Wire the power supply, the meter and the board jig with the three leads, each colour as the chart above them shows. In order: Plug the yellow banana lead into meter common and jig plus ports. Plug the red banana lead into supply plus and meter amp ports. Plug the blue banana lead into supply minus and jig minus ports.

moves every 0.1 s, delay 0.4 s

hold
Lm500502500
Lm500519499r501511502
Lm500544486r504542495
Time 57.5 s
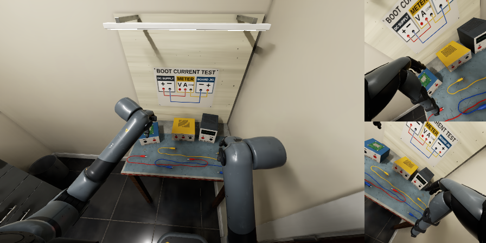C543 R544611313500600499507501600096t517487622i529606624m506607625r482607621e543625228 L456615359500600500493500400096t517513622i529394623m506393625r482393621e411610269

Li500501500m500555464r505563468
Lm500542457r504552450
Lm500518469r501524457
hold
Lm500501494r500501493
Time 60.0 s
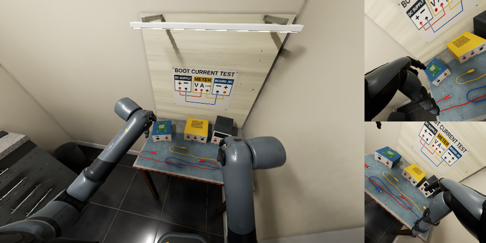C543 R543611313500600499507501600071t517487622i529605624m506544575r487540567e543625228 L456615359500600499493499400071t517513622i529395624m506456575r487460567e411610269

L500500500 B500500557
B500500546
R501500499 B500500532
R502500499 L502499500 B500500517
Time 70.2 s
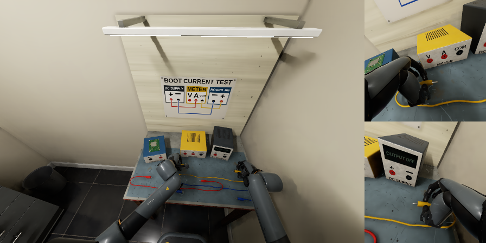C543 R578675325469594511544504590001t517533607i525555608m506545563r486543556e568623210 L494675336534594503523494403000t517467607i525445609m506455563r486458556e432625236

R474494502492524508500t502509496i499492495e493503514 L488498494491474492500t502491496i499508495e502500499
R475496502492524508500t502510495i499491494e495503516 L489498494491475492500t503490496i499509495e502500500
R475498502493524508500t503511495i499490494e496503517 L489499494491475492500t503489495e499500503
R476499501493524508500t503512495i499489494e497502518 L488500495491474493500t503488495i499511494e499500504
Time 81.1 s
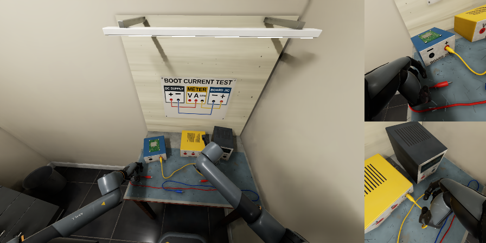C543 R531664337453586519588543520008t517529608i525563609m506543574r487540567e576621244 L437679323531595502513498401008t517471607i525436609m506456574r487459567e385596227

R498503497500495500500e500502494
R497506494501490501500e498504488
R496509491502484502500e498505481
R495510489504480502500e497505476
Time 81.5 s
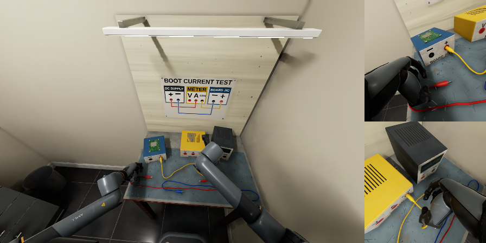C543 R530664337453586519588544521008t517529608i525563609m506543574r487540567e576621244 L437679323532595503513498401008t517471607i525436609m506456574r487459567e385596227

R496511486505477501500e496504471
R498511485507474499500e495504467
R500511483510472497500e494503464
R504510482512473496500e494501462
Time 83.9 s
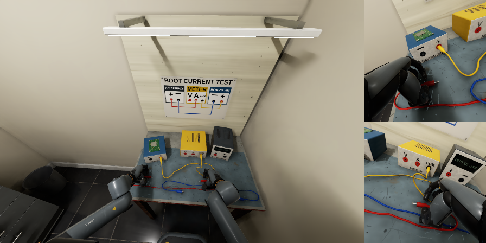C543 R531684316469595505521502598008t517529608i525563609m506543574r487540567e565622204 L446684322531595504520498402008t517471607i525436609m506456574r487459567e393605225

hold
hold
Rt500502500i500497499 Lt500499501i500503500
Rt500504500i500495499 L500501500t500496501i500505500
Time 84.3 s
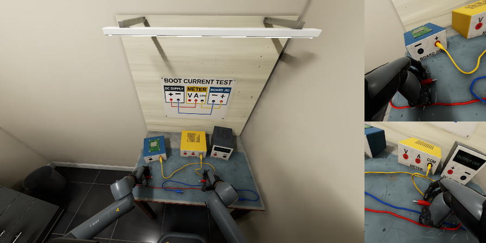C543 R531686316469595505521501598008t518529607i525563609m506543574r487540567e566622206 L447686322531595504520498402008t517471607i525436609m506456574r487459567e394606225

Ri500495500 Li500505500
Ri500495500 Li500505499
Ri500495500 Lt500498500i500505500
Rt500503500i500495500 Lt500501500i500501500
Rt500499500i500499500 Lt500498499i500503498r500500499
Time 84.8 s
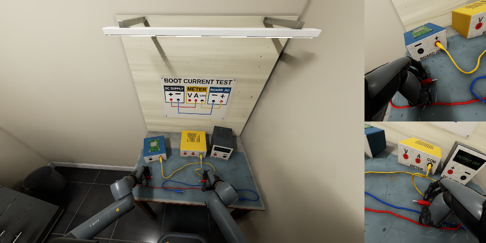C543 R531686316469595505521502598005t518530607i525560609m506543574r487540567e566622206 L447686322531595504520498402004t518469607i525440609m506456574r487459567e394606225

Rt500505498i500496497m500500499r500500499 Lt501494497i500507495m500500497r500500497
Rt500510497i499491495m500500497r500500497 Lt501490496i499510494
Rt501513496i499489494 Li499508495m500500497r500500497
Rt501512496m500500497r500500497 Lt501493498i500506498m500500497r500500497
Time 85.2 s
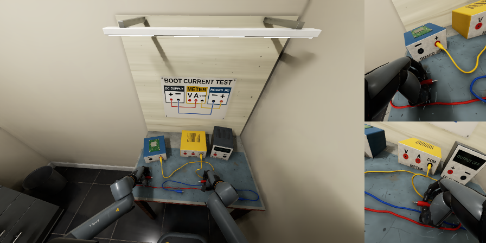C543 R531686316469595505521502598002t518531607i525556609m506543574r487540567e566622206 L447686322531595504520498402002t518468607i525443609m506456574r487459567e394606225

R501500500t502512495i499490494m500500497r500500497 L500499501t501496499i500504499m500500497r500500497
R501497500m500500497r500500497 L500496501m500500497r500500497
R500491501m500500497r500500497 L500491500m500500497r500500497
R500486500t501508497i499492496m500500497r500500497 L500485500t501495498i500505497m500500497
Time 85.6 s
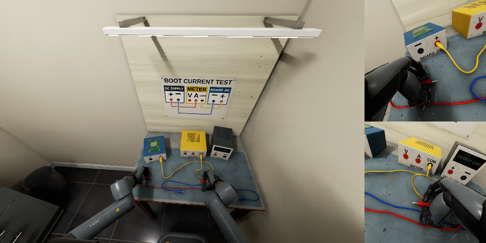C543 R531686316469595505521502598000t517533607i525554608m506543572r487540564e566622205 L447686322531595504520498402000t517467607i525445608m506456571r487459563e394606225

R500481499t501505498i499494497m500500497 L500480500m500500497r500499497
R499478499m500500497r500501497 L500478500m500500497e489489501
R499485500 L500486500e492492502
Rm500501498 L500495500m500499499r500499499e497497501
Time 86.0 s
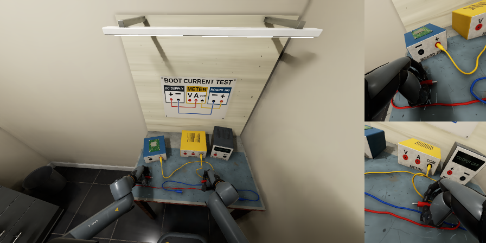C543 R531683316469595505521502598000t516533607i525554609m506544568r487540560e567622204 L447683321531595504520498402000t517467607i525444609m506456567r487459559e392604224

Rr500501499
hold
R501500500499502501500 L502499500500499499500
R505497504496511504500e490502502 L511494502498495498500
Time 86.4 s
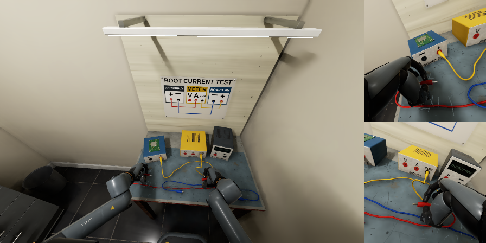C543 R531676316469595505521502598000t516533607i525554609m506544565r487541557e567621204 L447676322531595504520498402000t517467607i525445608m506456564r487458557e389601225

R509494507493520506500e489503506 L522488504495490497500
R510494509492525508500t502506498r500501500e494504510 L533484506493484494500t502494498i500506498
R510495508492526508500t502507497e502504512 L540483506490480492500
R509497506492525508500t502508497i499492496e502503513 L541485506489477492500t502493497i500507497
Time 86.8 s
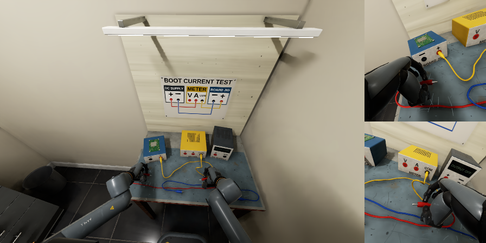C543 R532676316468594505524503597000t516533607i525554609m506545564r487542557e566622204 L447675322532595504522497402000t517467607i525445608m506455564r486458556e390602225

R508498506492525508500t502509496i499491495e503503514 L539488505488476492500t502492497i500508496
R507499505492525508500t502510496i499490494e505502516 L535492504488476491500t502490496i499508495
R506499505492525508500t503512495i499490493e505502517 L533495504488476491500t502489495i499509494
R507500505492526508500i499489493e501503516 L532498504488476491500t502488494i499510493
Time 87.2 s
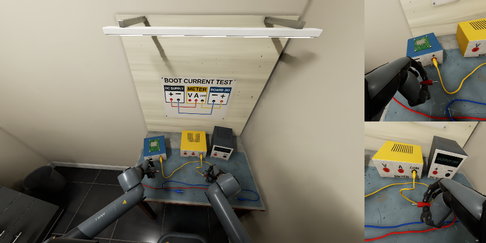C543 R536674319459591507556519580000t516533607i525554609m506545564r486543556e565623209 L462669324540592502545482412000t517467607i525445609m506455564r486458556e403613229

R507501505491526508500e501503517 L532499504488476491500
R506501505491525508500e502502518 L532501504488476491500t503488495e541509514
R506501505492525508500e501501517 L532503504489476491500e529504520
R506501505492525508500e502501517 L532506504489476491500i499512493e516500526
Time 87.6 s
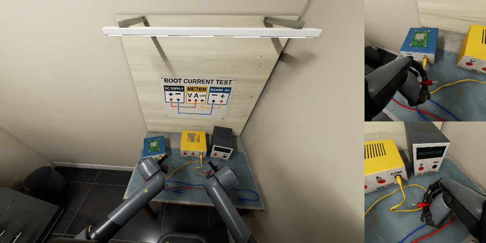C543 R538673322452586514578536551000t515533607i525554609m506545564r486543557e566624216 L478665326551586503569461439000t516466607i525445609m506455564r486458556e422623235

R506502505492525508500t503511495i499490493e503500518 L532508505488476491500e512498529
R506503506492525508500t503510496i499491494e502500517 L532511505488476491500e514497528
R507504506491525508500t503508496i499492495e502500518 L532513505488476492500e522498519
R507504506491525509500t503507497i499493496e498500517 L530515505490479493500e529499511
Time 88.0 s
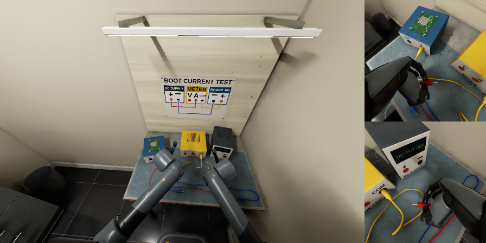C543 R541674324448582523586550513000t515533607i525554609m506545564r486543557e567625223 L492666328561579509578443475000t516466607i525445609m506455564r486458556e434625244

R508505507492525508500t503508496i499492495e499499516 L527515505492484494500
R507506508493524508500t503510496i499491494e496499516 L521513504495488495500
R507507509493521507500t503511495i499490493e492500514 L515511503497492496500
R504505505496512504500t503510496i499491494 L508506502498496498500
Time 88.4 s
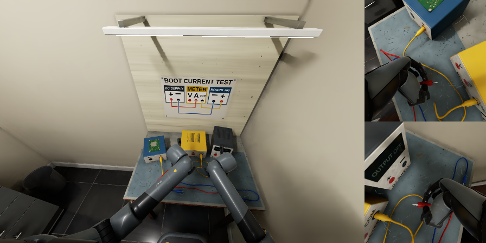C543 R544675327449580533576559474000t516533607i525554609m506545564r486543557e567625230 L507671330565573518572432514000t516466608i525445609m506455564r486458556e444624252

R501501502499504501500t503508496i499492495 Lt502491496i499509495m500500499r500499500
Rt503507497i500493496 L499500500t502494498i500506497
Rt503505498i500495497
hold
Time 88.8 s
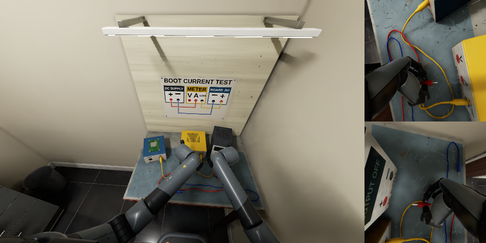C543 R547678330452578541555563445000t516533607i525554609m506545564r486543557e565625236 L515677332567571524564429530000t516466608i525445609m506455564r486458556e451623254

hold
Rt502506498
R500500504 L500499504500499500500
R501498511 L501499511499498500500e502496512
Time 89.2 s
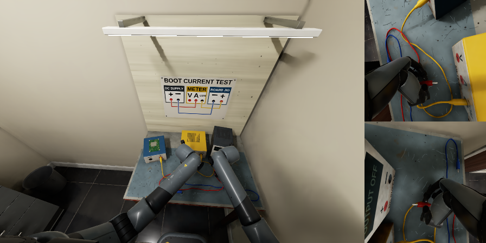C543 R547678331453578541555563444000t516533608i525554609m506545564r486543557e565625236 L515677332567571524564429531000t516466608i525445610m506455563r486457556e451623254

R502497518 L502499518498497500500e500493522
R503498521501500499500 L502499523498496500500e501492526
R503498521 L502499521498497500500e504492521
R504498517 L501498515
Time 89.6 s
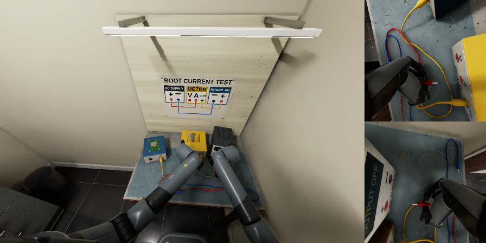C543 R547678332453578541555563444000t516533608i525554609m506545564r486543557e565625238 L516677334567571524563429532000t516466608i525445610m506455563r486457556e451623257

R503499512 L501498509500499500500
R502499508
R501499506
R501500505
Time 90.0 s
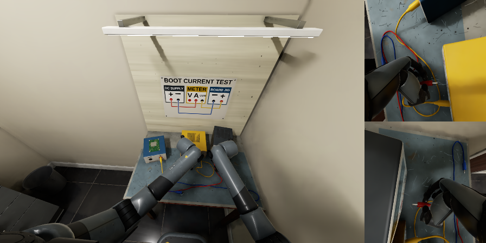C543 R548677340453578542555563445000t516533608i525554609m506545564r486543557e565623246 L516676342565572525562431537000t516466608i525445610m506455563r486457556e453619265

R501500505
R501499505
R501499504
Rt502506497i500494496
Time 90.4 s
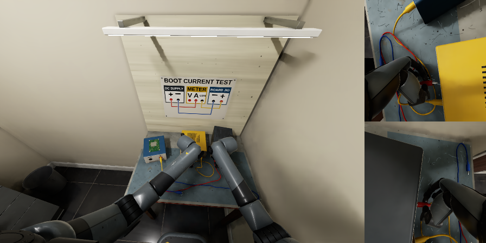C543 R549677344453578542555563445000t516533608i525554609m506545564r486543557e565622249 L516676344565571526562431537000t516466608i525445610m506455563r486457556e453619266

Rt502507497i499493496
Rt502508496i499492495
Rt503509496i499491494
Rt503511495i499489493 L500500501
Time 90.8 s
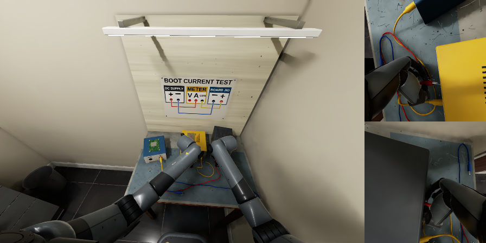C543 R550677346453578542555563445000t516533608i525555609m506545564r486543557e565622251 L516676344565571526562430537000t516466608i525445610m506455563r486457556e453619266

R500500501
L500500503
L500500504
L500500504499501500500
L500500504
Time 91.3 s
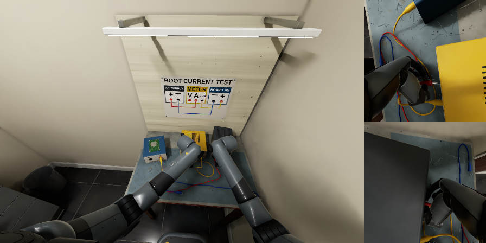C543 R550677346453578542555563445000t515534607i525554609m506545564r486543557e565622251 L516676344565571526562430537000t516466608i525445610m506455563r486457556e453619267

L501500505
L501500506
L500500505
Lt502493497i499507496
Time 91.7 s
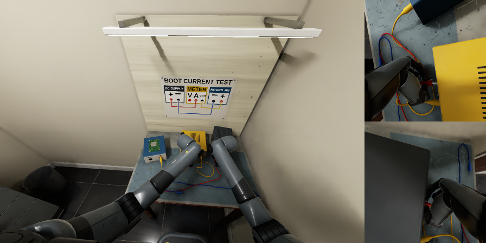C543 R550677346453578542555563445000t515534607i525554609m506545564r486543557e565622251 L516676346565572524562431537000t516466608i525445610m506455563r486457556e454618268

Lt503492496i500508495
Lt503491496i499509495
Lt503490496i499510494
Rt505517492i499484489 Lt504484492i499515490m500500501r500501501
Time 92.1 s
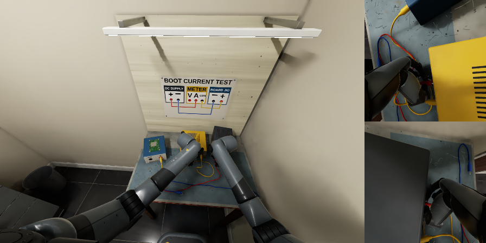C543 R550677346453578542555563445000t515534607i525554609m506545564r486543557e565622251 L517676348565572524562431537000t516466608i525445610m506455563r486457556e454617270

Rt506519490i499482487 Lt505479489i498519486
Rt506520489i499481486 Lt505479488
Ri499480486 L500500501500499500500i499520485r500500499
Rt506520489 L501500501t506482490i499519487
R501500502 L501500501t507481489i499519486
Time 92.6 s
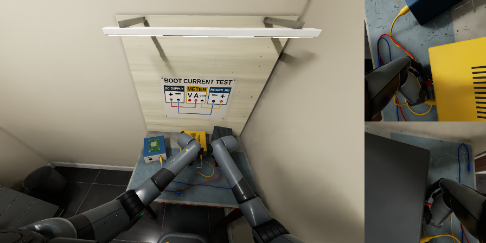C543 R550677346453578542555563445000t515534607i525555609m506545564r486543557e565622251 L517676348565572524562431537000t515466608i525445610m506455563r486457557e454617270

R501500503 L501500503t507480488i499520485
R501500505 L500500505
R501500507 L500499507
R502500509 L501499508
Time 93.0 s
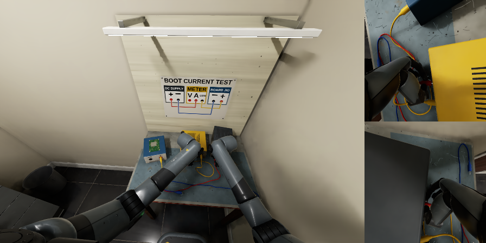C543 R550677346453578542555563445000t515534608i525554610m506545564r486543557e565622251 L517676348565572525562431537000t514465608i525445610m506455564r486458556e455617270

R501499508499501501500 L502499508499499500500e501495510
R501498509497505501500 L503498509496496500500e500492515
R501499510 L502498510e499492514
R502500511502498499500 L500500511502502500500e496496507
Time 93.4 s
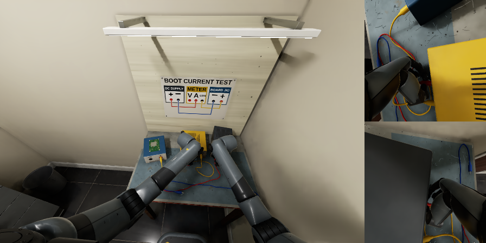C543 R550677347453578542555563445000t515535607i525554610m506545564r486543557e565621253 L517676349565572525562431538000t514464607i525445610m506455564r486458556e455617271

R504501510505493499500i499480484 L500501512507506500500
R504502509506492499500 L500501511508507500500
R503501508
R502500508499502500500 L500499509499498500500
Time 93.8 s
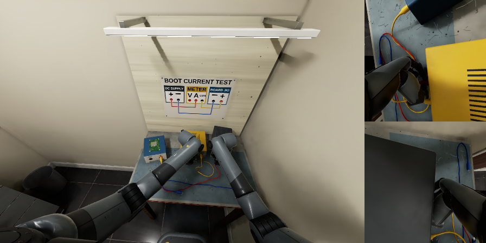C543 R550677349454579541553561441000t513536607i525555610m506545564r486543557e564621256 L517676351564573524561433542000t513464607i525445610m506455564r486458556e455615276

R501499509496506501500 L501499509495495500500
R500499509496507501500 L502498510495494500500
Lt510481489
R502500508501498500500 L501499509502502500500t508482489
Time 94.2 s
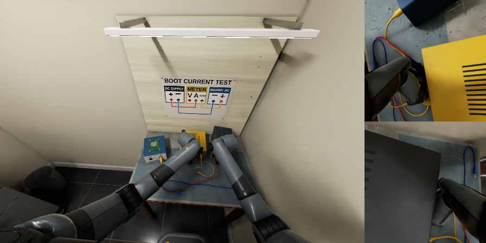C543 R551677351452577542558564449000t513536607i525554610m506545564r486543557e565621256 L517677352566571525563430533000t513464607i525445610m506455564r486458556e454615276

R502500508503496499500 L500500509504504500500
hold
hold
R501500505 L500500505
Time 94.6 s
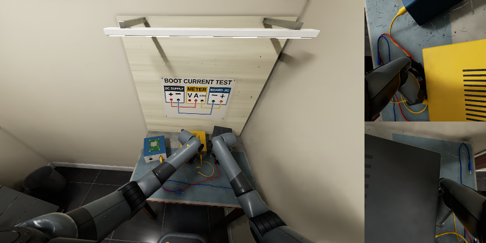C543 R550677351454578542553562442000t512536607i525554610m506545564r486543557e564620257 L517676352564573525561432541000t512463607i525445610m506455564r486458556e455614276

R500500502 L500500501
R500500499 L500500499
R499500497 L499500497
hold
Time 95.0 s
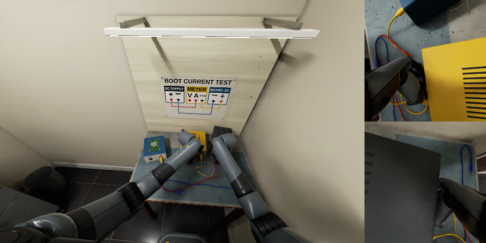C543 R550677351453578542555563445000t512536607i525554610m506545564r486543557e564621256 L517676352565572525562431538000t512463607i525445610m506455564r486458556e454615276

Rt507515492i499484488m500501499
Rt506511495i499487492m500501498r500500499
Rt505510495i499488492m500500499
Rt504509496i499490494 L500500497t506485492i499515489
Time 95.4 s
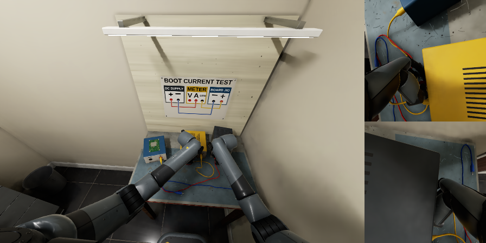C543 R550677348453578543555563445000t513536607i525554610m506545564r486543557e564621252 L517676350565572526562431537000t512464607i525445610m506455564r486458556e453616273

Rt501503499i500496498m500500501r500500501 Lt502495498i500506497
Rt499500500i500501500r500500501 Lt500501500i500499500
Rt500499500 Lt500501500
Rt500498500i500502500 L500500498t500502500i500498500
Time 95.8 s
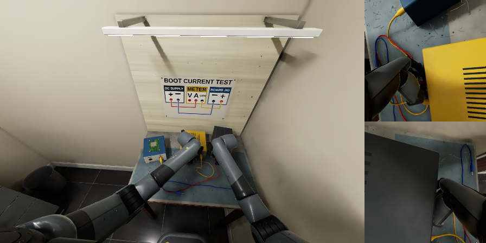C543 R550677348453578542555563445000t513535607i525554610m506545562r486543556e564621252 L517676350565572525562431537000t513464607i525445610m506455564r486458556e453616273

Rt500498500i500502500 Lt500502500i500498500
Rt501495499i501507499m500499502r500499501 Lt501505499i501493499m500500502r500501502
Rt502492501i501510499m500499506r500499505 Lt503507500i501491499m500501505r500501505
Rt503495500i500506499m500498507r500499505 Lt503505500i500494499m500500506r500501505
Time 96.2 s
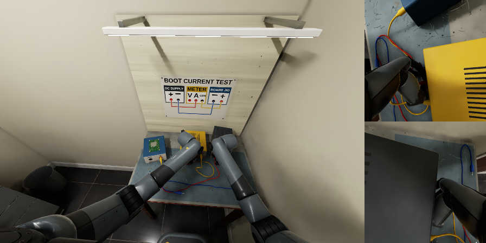C543 R550677348453578542555563445001t513533608i525556610m506545563r486543557e564621253 L517676350565572525562431537000t513466607i525444610m506455564r486458556e453616273

Rt503500501m500499507r500499505 Lt503501501i500498500m500500506r500501505
R500498499t502503500i500499500m500500506r500499505 L500498499i500501500m500500506r500501505
R501491496500498499500r500499504 L499491497501502500500r500501505
R502483492501495498500r500499503e509501492 L497483493502505501500t501499500m500500503
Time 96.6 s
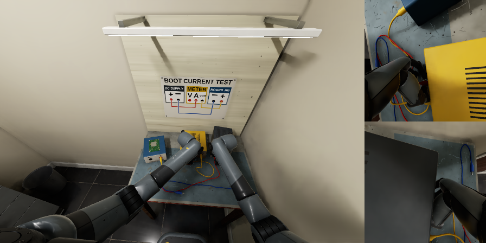C543 R550677348453578542555563445011t515526608i526565609m506544568r487542561e564621253 L517676350565572525562431537010t515472607i526436609m506456568r487459560e453616273

R505479486503487495500m500500501 L494479488506512504500
R508479481505480492500 L491480483509519507500e476506492
R506487486504486494500r500500501 L489484480511523508500e471505492
R501496495501495498500 L488489479511524508500e470504491
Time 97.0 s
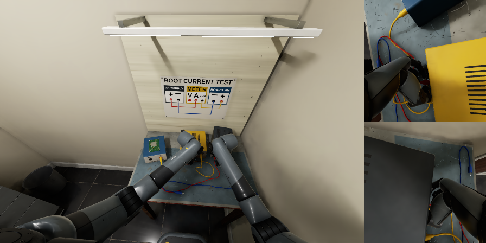C543 R550674346453578541558562448008t517529608i525564609m506544574r487541566e566622251 L516673348565572524564431534008t517471608i525436609m506456574r487460566e451617271

R499500501 L487493480511524508500
L487496480511524508500
L487498479511524508500
L488499478511524508500
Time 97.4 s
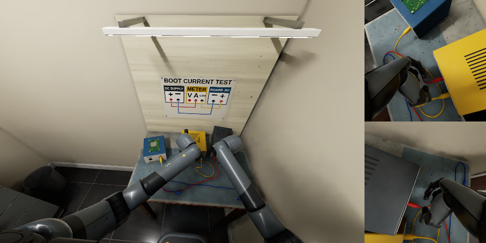C543 R553668341452580536571560463007t517530608i525564609m506544575r487540567e571622245 L512665340563576515577436500008t517471608i525437609m506456575r487460566e440619268

L487501477511524508500e466493493
L487502478511524508500e465491494
L486504478511524508500e467490493
L486506477511524508500e468488491
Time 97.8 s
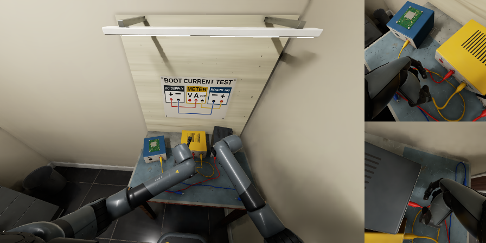C543 R553668341452580536571560463007t517530608i525564609m506544575r487540567e571622245 L506664330557582506577449462008t517471608i525437609m506456575r487460566e426619263

L486507476511524508500e468486491
L485509475511524507500e469485491
L485512475510524507500e471484490
L485514475510523508500e474484491
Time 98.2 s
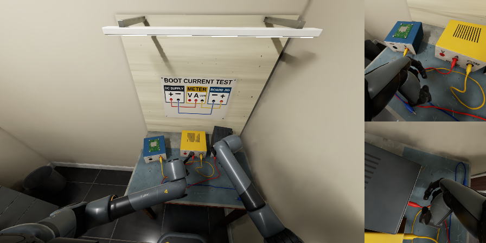C543 R553668341452580536571560463007t517530608i525564609m506544575r487540567e571622245 L499666320548588502562468428008t517471608i525437609m506456575r487460566e412614260

L486516476510520507500e478486491
L487517478508517505500
L490515483505512504500
L493512487503508502500
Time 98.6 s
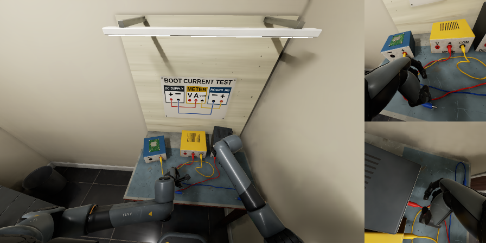C543 R553668341452580536571560463007t517530608i525564609m506544575r487540567e571622245 L493671309537593501534487407008t517471608i525437609m506456575r487460566e400608256

L496507493
L498503498
L500500501500500500500
hold
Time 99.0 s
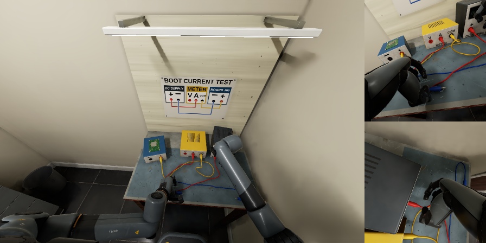C543 R553668341452580536571560463007t517530608i525564609m506544575r487540567e571622245 L488677302532595503516498401008t517471608i525437609m506456575r487460566e394604253

hold
R500501499500499501500
R500503497501496501500
R501506494503492501500e501502488
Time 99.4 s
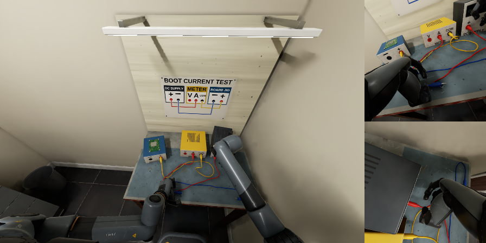C543 R553668341452580536571560463007t517530608i525564609m506544575r487540567e571622245 L487678301532595503515498401008t517471608i525437609m506456575r487460566e394604252

R502509490504488502500e499504482
R503510487505485502500e500504476
R504511484507482502500e500504471
R506512480509479501500e500503466
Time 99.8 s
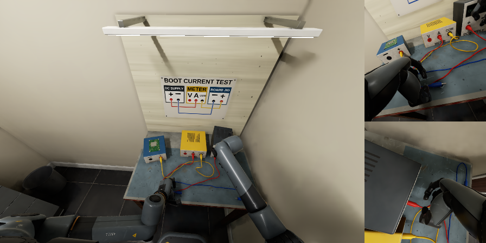C543 R553669340449579534573561469007t517530608i525564609m506544575r487540567e572622243 L487678301532595503515498401008t517471608i525437609m506456575r487460566e394604252

R508512476511476499500e500502462
R511511473512474497500e499499459
R513509471513474494500e497497457
R516507469514474491500e497494455
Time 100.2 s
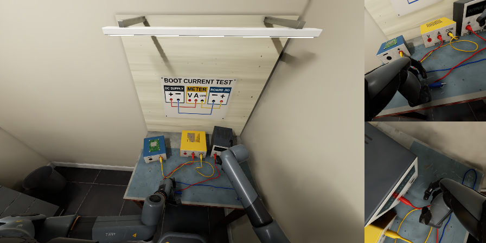C543 R554674333438574527576565495007t517530608i525564609m506544575r487540567e572624231 L487678301532595503515498401008t517471608i525437609m506456575r487460566e394604252

R518505467514473489500e496492455
R520503466513474486500e495489456
R521501466513475484500e494487458
R522498468512476483500e494485461
